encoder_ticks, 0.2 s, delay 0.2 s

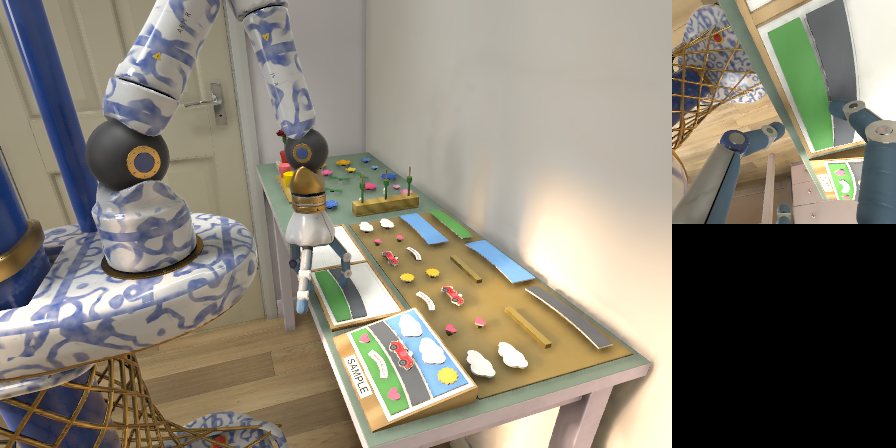R joints -30 29 -33 144 25 15 28, 320 -41 32, -5 -16 -99, 62 -78 10, 104, tips 0 -8 147, 52 30 147, -97 56 127. Torso joints 528. Base. Camera 191 -660 470, 25 86 -44, 96 -29 -3
1704,2383,1677,3688,2335,2216,2369,104,0,-8,147,52,30,147,-97,56,127,528,0,0,2048

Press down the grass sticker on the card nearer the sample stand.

1700,2409,1675,3689,2327,2245,2373,105,0,-8,146,53,31,147,-97,56,127,528,0,0,2048
